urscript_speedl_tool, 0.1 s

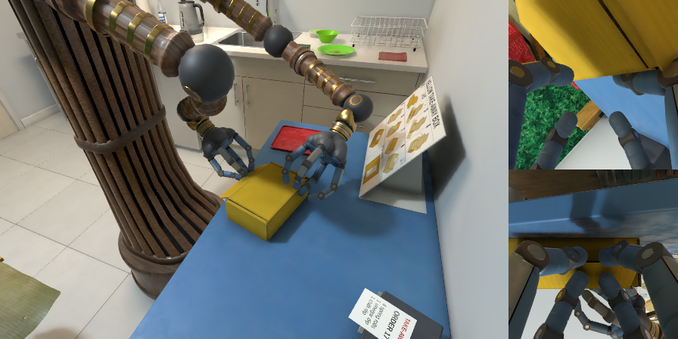R -52 575 719, 65 57 -50, 75 -58 31, 26, tips 0 -23 179, 22 0 179, 0 23 178, -21 -1 178. L 112 524 577, -62 57 -54, 28 80 53, 65, tips 0 42 179, 43 0 179, 0 -42 179, -42 0 179. Base. Camera 1408, -2 62 78, 100 3 0

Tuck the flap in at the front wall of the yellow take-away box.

speedl(in_tool([-0.084, 0.090, -0.033, -0.05, -0.03, 0.01]), a=5) # right
rq_move(221) # right
set_thumb([0.000, 0.000, 0.000]) # right
set_index([0.000, 0.000, 0.000]) # right
set_middle([0.000, 0.000, 0.000]) # right
set_ring([-0.001, 0.011, 0.003]) # right
speedl(in_tool([0.000, 0.000, 0.000, 0.00, 0.00, 0.00]), a=5) # left
rq_move(172) # left
set_thumb([0.000, 0.000, 0.000]) # left
set_index([0.000, 0.000, 0.000]) # left
set_middle([0.000, 0.000, 0.000]) # left
set_ring([0.000, 0.000, 0.000]) # left
set_base([0.000, 0.000, 0.00])
